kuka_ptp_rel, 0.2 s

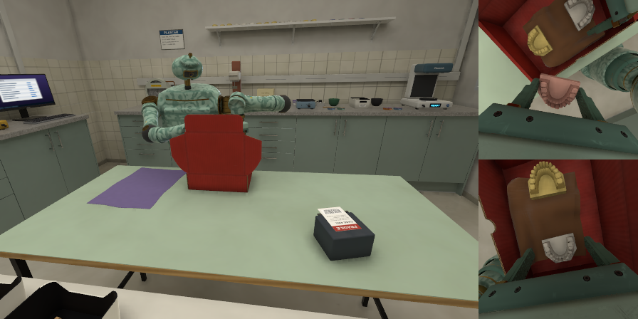R joints 79 -17 -68 65 96 -108 19, 474 193 53, 0 27 -96, 100 -3 -1, 97. L joints 114 77 -92 130 138 -118 44, 383 325 151, 0 0 -100, -76 -65 0, 71. Torso joints 248. Base. Camera 1456 472 487, -93 -12 -35, -13 99 -2

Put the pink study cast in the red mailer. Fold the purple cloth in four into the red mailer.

R: PTP_REL {A1 4.06, A2 0.81, A3 1.40, A4 2.90, A5 5.69, A6 -4.56, A7 5.26}
L: PTP_REL {A1 -1.84, A2 -3.74, A3 0.75, A4 -2.22, A5 -1.44, A6 1.12, A7 -6.41}
L: GRIP(65.4)
